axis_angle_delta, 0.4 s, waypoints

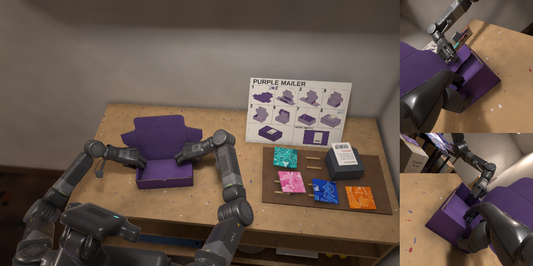R 581 -94 57, 8 30 -95, -19 94 28, 46, tips 15 17 124, 24 79 125, 6 78 125, -10 40 64, -21 40 58. L 553 114 40, 20 -18 -96, -10 97 -21, 5, tips 15 -38 123, 23 -58 124, 6 -57 124, -10 -43 56, -22 -42 50. Base. Camera -199 -300 1241, 62 11 -77, 12 -99 -5

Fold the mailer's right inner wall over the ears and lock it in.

right position: 0.3 -0.3 -0.9; rotation: -0.98 -0.18 0.00 7.9; gripper: 2.4; thumb: 0.0 0.8 0.0; index: 0.0 -0.6 0.0; middle: 0.0 -0.6 0.0; ring: 0.0 0.0 0.0; little: 0.1 0.0 0.0
left position: -0.3 0.2 -2.1; rotation: 0.30 0.95 0.02 2.0; gripper: 0.0; thumb: 0.2 -1.3 -0.4; index: -0.1 0.6 -0.2; middle: 0.0 0.5 -0.2; ring: 0.0 0.1 0.0; little: 0.0 0.0 0.0
base: 0.0 0.0 0.0
